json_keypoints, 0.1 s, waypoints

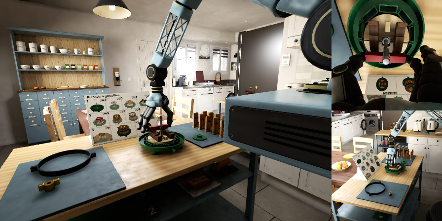R 734 -2 108, 0 1 -100, 13 99 1, 103, tips 0 -67 176, 30 96 176, 0 59 178, -30 95 176. Camera 8 475 360, 79 -58 -19, -59 -81 -2
{"arm": {"points": [734.4, -2.6, 227.6, 726.0, -62.3, 107.1, 742.4, 59.2, 108.1], "thumb": [0.0, -67.3, 175.7], "index": [30.3, 95.6, 176.3], "middle": [0.0, 58.7, 177.7], "ring": [-30.3, 95.3, 175.9]}}

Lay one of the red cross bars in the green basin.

{"arm": {"points": [734.7, -3.1, 225.0, 727.1, -55.3, 104.5, 741.4, 51.4, 105.5], "thumb": [0.0, -28.8, 172.8], "index": [30.3, 95.5, 176.4], "middle": [0.0, 2.8, 164.7], "ring": [-30.3, 95.3, 175.8]}}
